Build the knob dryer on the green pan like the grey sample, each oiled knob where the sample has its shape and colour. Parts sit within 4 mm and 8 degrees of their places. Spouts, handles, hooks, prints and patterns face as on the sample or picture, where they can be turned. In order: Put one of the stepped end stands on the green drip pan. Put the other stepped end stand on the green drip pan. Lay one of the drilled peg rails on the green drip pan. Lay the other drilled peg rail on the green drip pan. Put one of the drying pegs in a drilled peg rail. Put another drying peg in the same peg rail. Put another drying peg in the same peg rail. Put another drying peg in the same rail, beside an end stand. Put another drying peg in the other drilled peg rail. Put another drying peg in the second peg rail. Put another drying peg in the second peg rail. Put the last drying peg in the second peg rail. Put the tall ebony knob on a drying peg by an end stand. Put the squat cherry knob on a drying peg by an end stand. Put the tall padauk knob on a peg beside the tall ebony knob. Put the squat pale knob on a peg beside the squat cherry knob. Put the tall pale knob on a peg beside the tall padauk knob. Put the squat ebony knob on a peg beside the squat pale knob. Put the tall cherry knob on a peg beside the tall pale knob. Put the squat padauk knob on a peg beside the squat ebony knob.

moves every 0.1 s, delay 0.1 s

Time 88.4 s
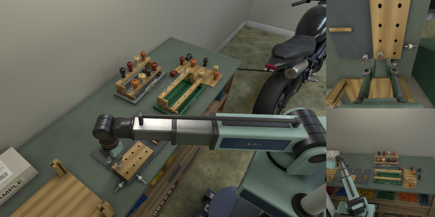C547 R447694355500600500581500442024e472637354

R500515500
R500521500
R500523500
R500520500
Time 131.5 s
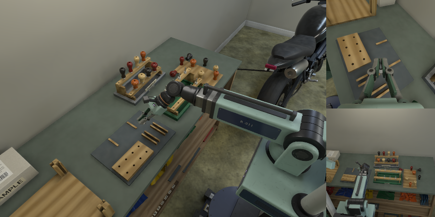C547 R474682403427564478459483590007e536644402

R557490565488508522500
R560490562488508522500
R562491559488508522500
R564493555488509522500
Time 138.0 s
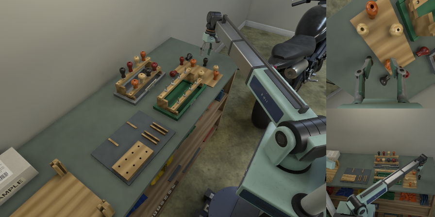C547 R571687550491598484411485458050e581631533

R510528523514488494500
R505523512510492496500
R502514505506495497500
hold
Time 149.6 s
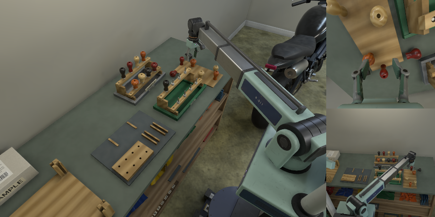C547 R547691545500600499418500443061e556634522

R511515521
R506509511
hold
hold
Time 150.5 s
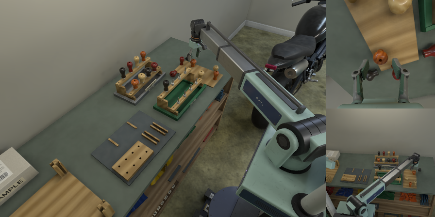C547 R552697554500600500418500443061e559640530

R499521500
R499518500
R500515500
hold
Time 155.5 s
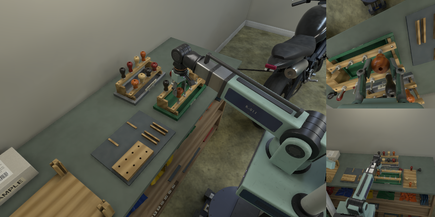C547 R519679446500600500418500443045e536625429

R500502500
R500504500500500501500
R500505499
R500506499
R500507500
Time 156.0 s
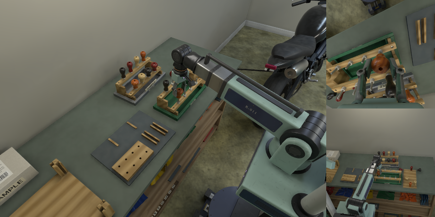C547 R519680446500600500418500443045e537625429

R500507500
R500507500
R500507500
R500507500
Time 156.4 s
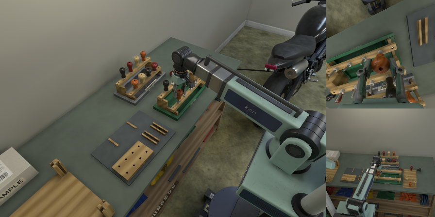C547 R519682446499600500418499443045e537627429

R500507500
R500507500
R500507500
R500507500
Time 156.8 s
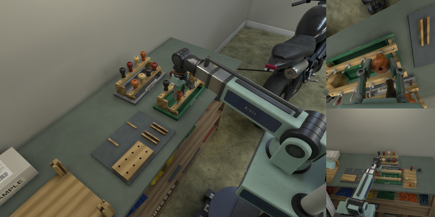C547 R519684446499600500418499443045e537629429

R500507500
R500508500
R500508500
R500508500
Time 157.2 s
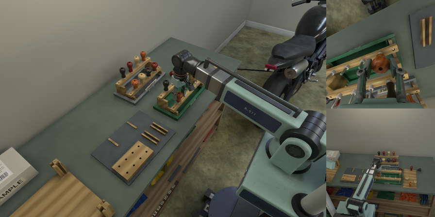C547 R519686446499600500418499443045e537631429

R500507500
R500506500
hold
hold
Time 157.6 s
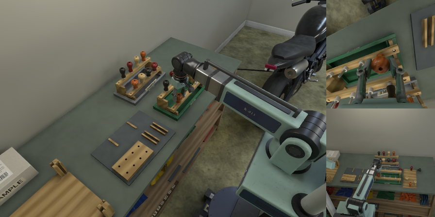C547 R519689446499600500418499443045e537633429

R500500500
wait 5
R500500500500500500512
hold
hold
hold
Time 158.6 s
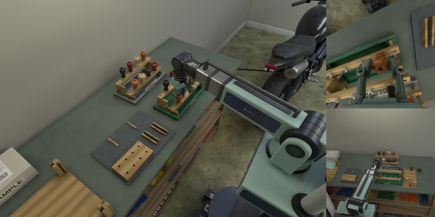C547 R519689446499600500418499443051e537633429

hold
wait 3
R500489500
R500477501
R501460505
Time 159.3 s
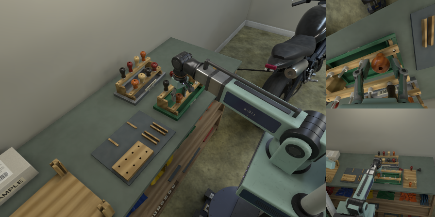C547 R519687446499600500418499443057e537633429

R502450511
R503446525
R504451539500500500493
R506464553
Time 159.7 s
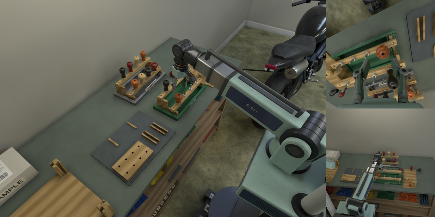C547 R520672451499600500418499443057e537621431

R507479563
R508494568
R508504571
R508510571
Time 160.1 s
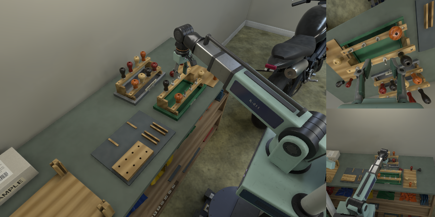C547 R522666470499600500418499443050e537614448

R508512571
R508513571
R508513571
R508514571
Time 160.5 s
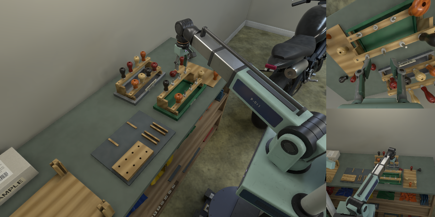C547 R524669492499600500418499443050e538616469

R508514571
R508514571
R508514571
R508514570
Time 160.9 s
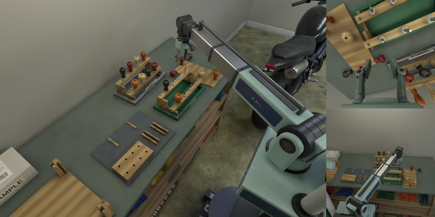C547 R527674518499600500418499443050e539620496

R508514570
R508516570
R508519569
R507524566500500499500
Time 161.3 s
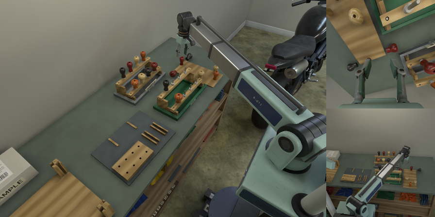C547 R529679537499600500418499443050e540623512

R506528560
R505531548
R504531534
R503526520
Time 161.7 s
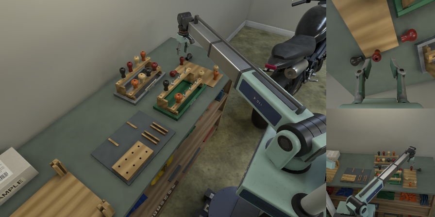C547 R531687555500600499418500443050e541630531

R502520510
R501513505
hold
hold
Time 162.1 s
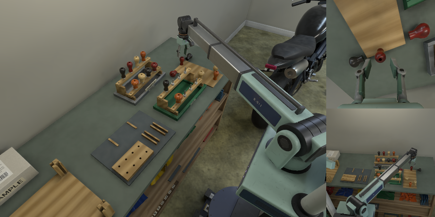C547 R532694559500600500418500443050e541637536

hold
hold
R500507499
R500514499
R500521499
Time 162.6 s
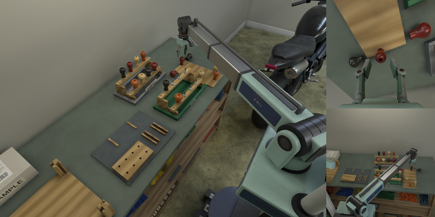C547 R532694559500600500418500443050e541637536

R500522499
R500519499
R500514500
R500509500
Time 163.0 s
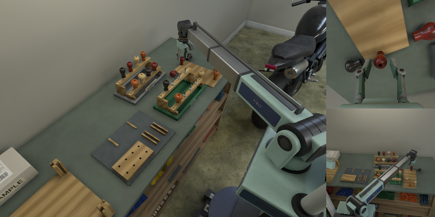C547 R532701559500600500418500443050e541643536

hold
hold
R500500500500500500460
R500500500500500500460
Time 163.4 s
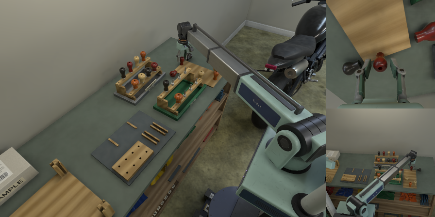C547 R532703559500600500418500443050e541645536

R500500500500500500460
R500500500500500500463
hold
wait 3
R500489499
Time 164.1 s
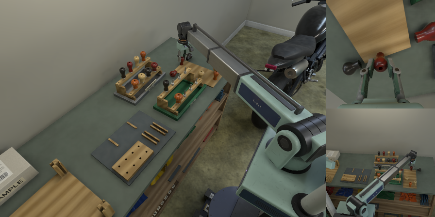C547 R532703559500600500418500443034e541645536

R499476497
R497460489
R495450479
R492448465
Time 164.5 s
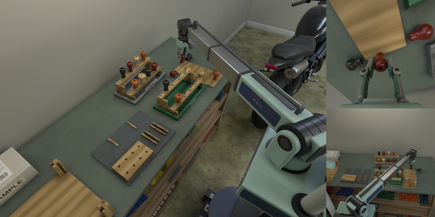C547 R531695557500600500418500443034e541640535

R490451453
R487459443
R486465437
R485472434
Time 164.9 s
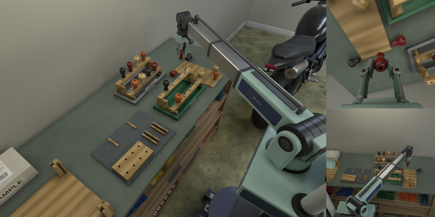C547 R528680542500600500418500443034e539626522

R485475433
R484478432
R484478431
R484478431
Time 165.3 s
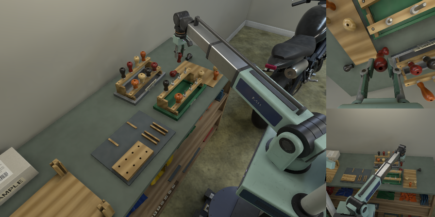C547 R523672521500600500418500443034e535619502

R484478430
R485479431
R485480431
R484482431
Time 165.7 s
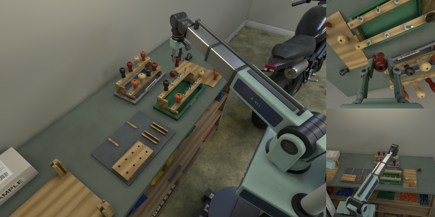C547 R518665499500600500418500443034e532613481

R484486433
R487493440
R489502451
R493508468
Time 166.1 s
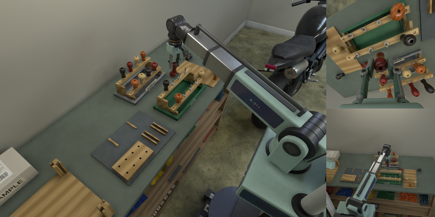C547 R513661479500600500418500443034e529609462

R496512483
R498510493
hold
hold
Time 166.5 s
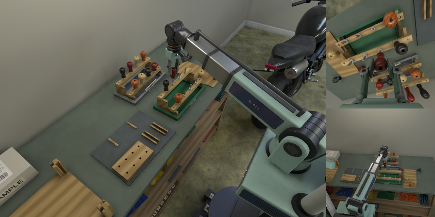C547 R512664473500600500418500443034e528612454

hold
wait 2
R501502501
R501504501500500501500
R501506501
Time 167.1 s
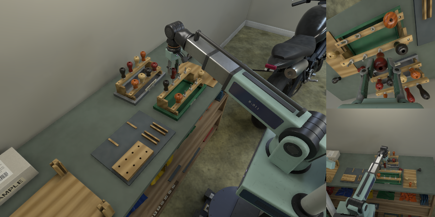C547 R512665473500600500418500443034e528612454

R501507500
R501507500
R500507500
R500507500
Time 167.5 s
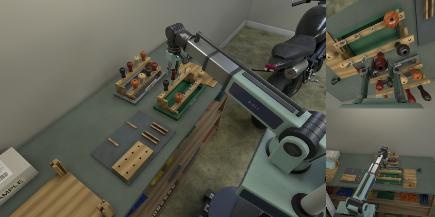C547 R512667473499600500418499443034e528614454

R500507500
R500508500
R500508500
R500508500
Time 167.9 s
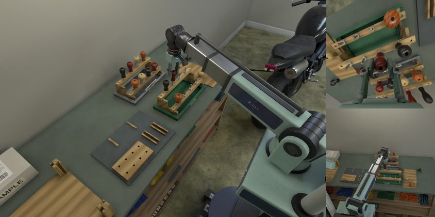C547 R512669473499600500418499443034e528616454

R500507500
R500507500
R500507500
R500507500
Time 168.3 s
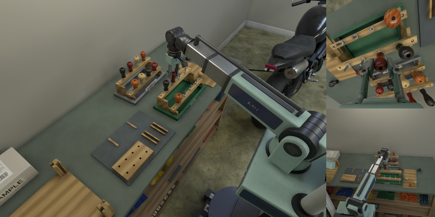C547 R512672473499600500418499443034e528618454

R500507500
R500507500
R500507500
hold
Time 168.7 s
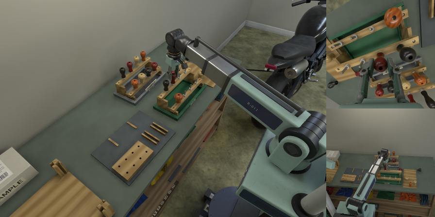C547 R512674473499600500418499443034e529621454

R500503500
hold
hold
R500501500499500500512
hold
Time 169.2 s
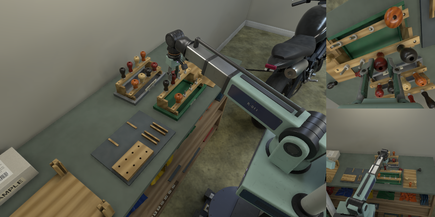C547 R512675473499600500418499443034e529621454

hold
hold
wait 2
R500489500
R502477502
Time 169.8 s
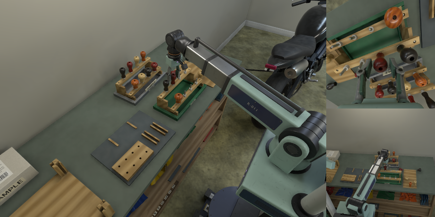C547 R512675473499600499418499443046e529621454

R509463509501501500500
R519457518501501500515
R531467530500502500500
R542482540500502500500
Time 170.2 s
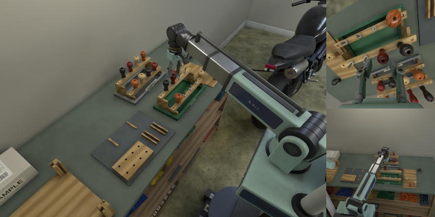C547 R514666475499600500417499444046e530614456

R548500546500502500500
R550512549500502499500
R551519549500502499500
R550523549501502499500
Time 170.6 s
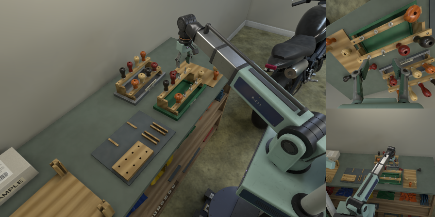C547 R528663488499600499416499446061e542611468

R550526548501502500500
R550528547501502500500
R548532546
R546537544500502499500
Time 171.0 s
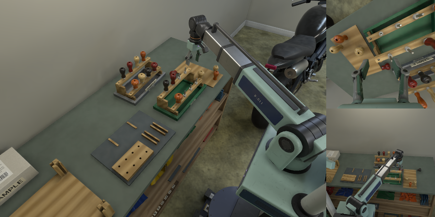C547 R544671504499600500415499447061e555617481

R540543539500502499500
R534548533500502499500
R525547524501502499500
R516542515
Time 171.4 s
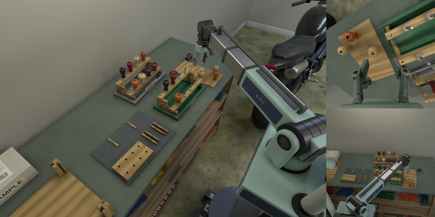C547 R557683517499600499414499449061e566628493

R509532508
R504523503
R501513501500501500500
R500507500
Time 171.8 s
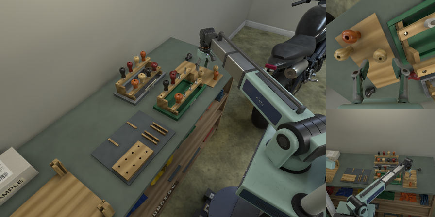C547 R561695520500600500413500450061e569638497

hold
hold
hold
R500507500
